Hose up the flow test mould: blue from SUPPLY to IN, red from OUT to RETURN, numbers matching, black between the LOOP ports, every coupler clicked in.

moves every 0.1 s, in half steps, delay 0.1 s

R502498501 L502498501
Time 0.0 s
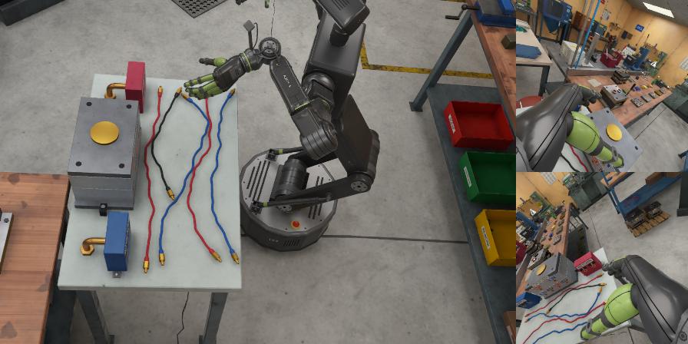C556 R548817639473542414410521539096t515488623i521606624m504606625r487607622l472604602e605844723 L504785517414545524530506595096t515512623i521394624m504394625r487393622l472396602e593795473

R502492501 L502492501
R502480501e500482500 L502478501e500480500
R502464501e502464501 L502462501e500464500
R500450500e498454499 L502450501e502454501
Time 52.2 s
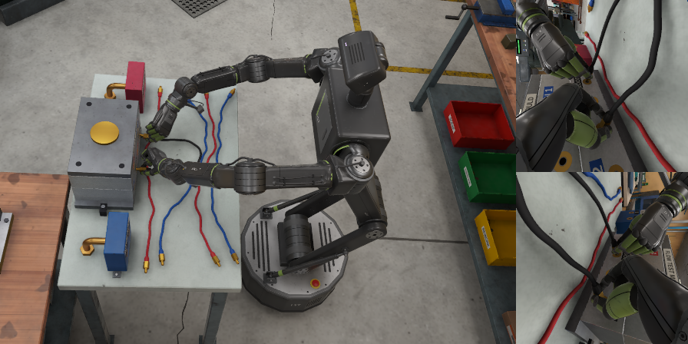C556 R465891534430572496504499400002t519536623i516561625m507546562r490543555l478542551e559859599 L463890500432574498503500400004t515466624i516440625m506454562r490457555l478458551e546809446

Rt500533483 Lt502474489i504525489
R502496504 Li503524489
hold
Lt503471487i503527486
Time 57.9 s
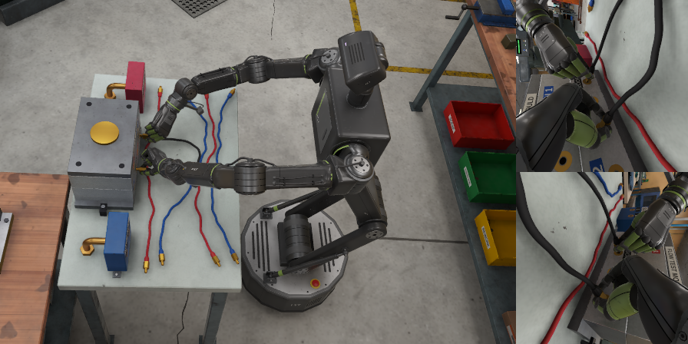C556 R464892535430571498502499400002t515535623i516560625m507545562r490543556l478541551e559859598 L463890500432574498503500400004t515466624i516441625m506455563r490457555l478458550e546809446

R500498498 Lt501481493i503517494
R500496496 Lt502477491i504521491m500500501
R502496496 Lt501482493i502517493
R504494498 Lt502478492i502521491
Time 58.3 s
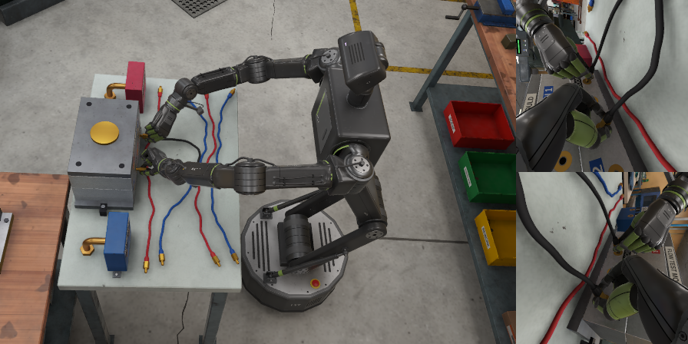C556 R464892534430571498502499400002t516535623i516560625m507545562r490543555l478541551e559859598 L463890500432574498503500400003t515466624i519441625m506455562r490457555l478458550e546809446

R502494500 Lt502474489i501524489
R500496498t504529486i505473487 Lt504471487i504527487
R498498498t503522491i504480492m500501500l500501499 Lt504467484i503530484
R498498500t503525489i504477490 Lt505464482i505533481
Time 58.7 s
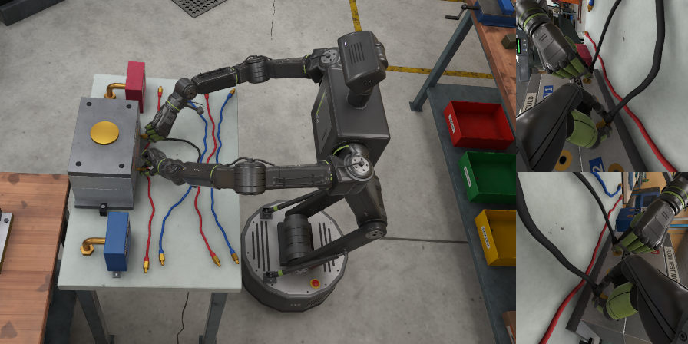C556 R464892534430571498502499400002t516535623i516560625m507545562r490543555l478541551e559859598 L463890500432574498503500400003t515466624i517441625m506455563r490457555l478458550e546809446

R498496500t503529487i504473488
R498496498t503532485i504470485
R496498498t504535482i507467482l501500501 Li507533482
Lt504470486i506527486m500500499
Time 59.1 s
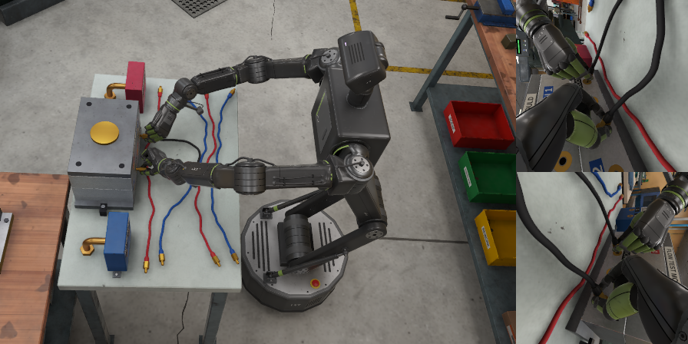C556 R464892534430571498502499400002t517536623i516560625m507546562r490543555l478542550e559859598 L463890500432574498503500400003t515466624i516441625m506455563r490457555l478458550e546809446

R496496500t503534482 Lt503477491i504520492
R494496500 Lt502484494i503514495
hold
R494496500
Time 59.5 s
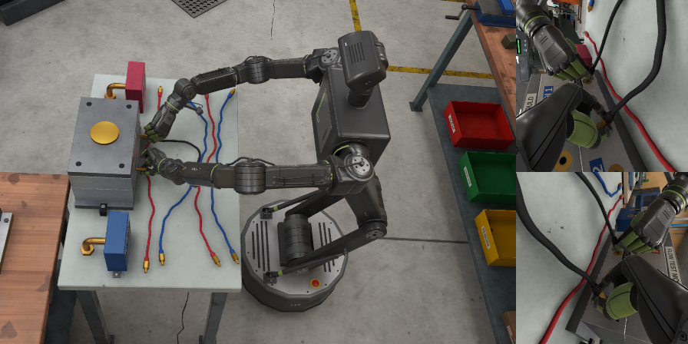C556 R463892534430571498502499400002t518536623i516560625m507546562r490543555l478542551e559859597 L463890500432573498503500400004t516466624i518441625m506455562r490457555l478458550e546809446

hold
R494496502500500502500
hold
R496496502
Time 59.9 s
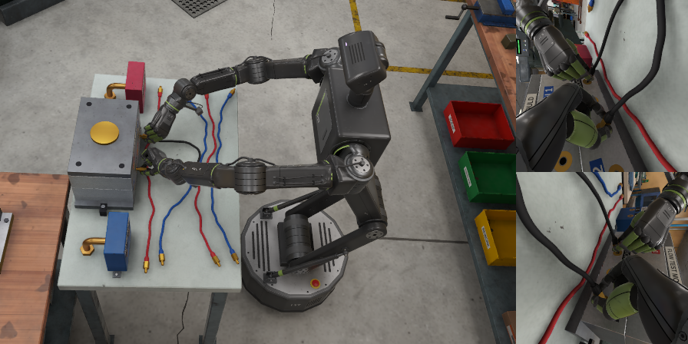C556 R463892534430571497502499400002t518536623i516560625m507546562r490543555l478542551e559859597 L463890500432573498503500400004t516466624i517440625m506455562r490457555l478458550e546809446

hold
Rt501534482
R502498500500500500500
hold
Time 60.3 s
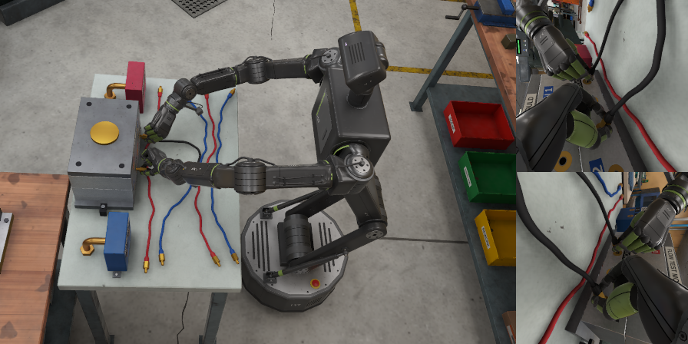C556 R463892534430571497502499400002t517536623i516560625m507546562r490543555l478542551e559859598 L463890500432574498503500400004t516466624i517440625m506455562r490457555l478458550e546809446

hold
hold
hold
R494496500500500502500 L496496498500500502500
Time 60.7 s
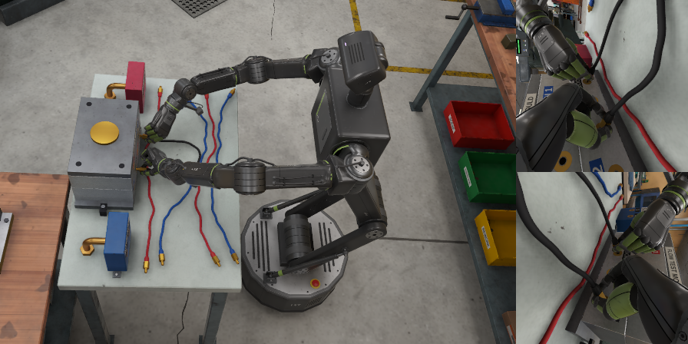C556 R463892534430571497502499400002t517536623i516560625m507546562r490543555l478542551e559859598 L463890500432574498503500400004t516466624i517440625m506455562r490457555l478458550e546809446

R488494499500500504500 L490496498500500504500
R484492501500500506500 L486496497500500504500t502481493i501517493m500500501
R478490503 L480494495500500504500t502478491i502521491
R474490505500502506500t500534482i507467482 L478494493500500506500t501474489i503524489e496518502
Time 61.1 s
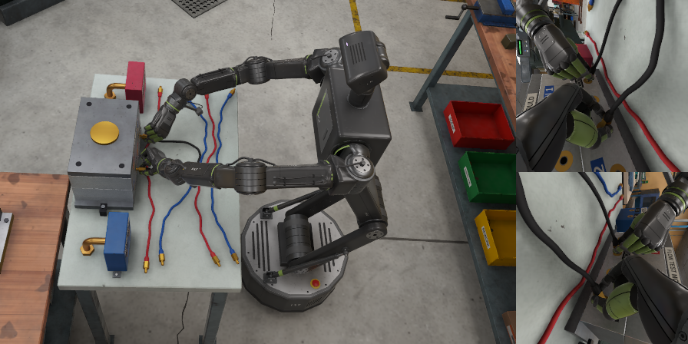C556 R463892534429570497503499400002t519536623i516560624m507546562r490543555l478542551e558859597 L461890500431572499502500400003t517466623i516441625m506455562r490457555l478458550e546811448

R470488505500502508500t501534483 L478496493t502471487i506527487e500518496
R466488505500502508500 L474496491500498506500t501468485i505530484
R462490506500502508500 L470496491t501465482i505534481
R464490506
